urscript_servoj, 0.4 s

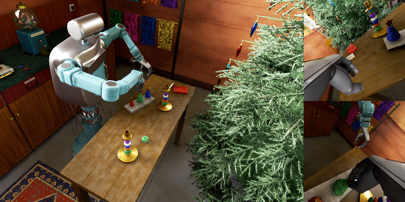R joints 95 20 -100 101 88 -43 -2, 421 55 138, 0 -1 -100, 12 99 -1, 5, tips 15 35 123, 22 51 123, 7 59 124. L joints 100 88 -117 133 38 -52 65, 402 347 104, 0 0 -100, -100 0 0, 30, tips 15 -24 124, 24 -69 126, 6 -69 125. Torso joints 320. Base. Camera 704 -1074 1010, -12 76 -64, 98 21 6
servoj([1.6555, 0.3411, -1.7480, 1.7545, 1.5308, -0.7567, -0.0375]) # right
rq_move(241) # right
set_thumb([0.015, 0.035, 0.123]) # right
set_index([0.022, 0.051, 0.123]) # right
set_middle([0.007, 0.059, 0.124]) # right
servoj([1.7496, 1.5274, -2.0466, 2.3286, 0.6688, -0.9080, 1.1370]) # left
rq_move(175) # left
set_thumb([0.015, -0.024, 0.124]) # left
set_index([0.024, -0.069, 0.126]) # left
set_middle([0.006, -0.069, 0.125]) # left
set_torso([0.320])
set_base([0.000, 0.000, 0.0000])

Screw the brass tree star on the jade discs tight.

servoj([1.5662, 0.2987, -1.6703, 1.9517, 0.8625, -1.1134, 1.0408]) # right
rq_move(255) # right
set_thumb([0.018, 0.057, 0.114]) # right
set_index([0.021, 0.045, 0.120]) # right
set_middle([0.005, 0.047, 0.118]) # right
servoj([1.7498, 1.5283, -2.0465, 2.3279, 0.6701, -0.9068, 1.1351]) # left
rq_move(176) # left
set_thumb([0.015, -0.023, 0.124]) # left
set_middle([0.007, -0.069, 0.125]) # left
set_base([0.000, 0.000, 0.0001])
